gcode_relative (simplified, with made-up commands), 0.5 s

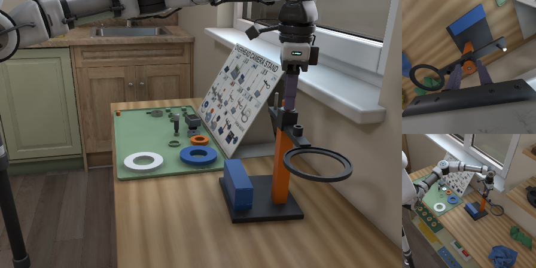R 849 -59 258, 0 0 -100, 20 98 0, 35. Base. Camera 630 -788 492, 5 92 -39, 100 -5 1

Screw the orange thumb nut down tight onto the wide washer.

G91 G1 X0.0 Y-0.1 Z0.0 A-0.2 B-0.3 C55.2 S34.9
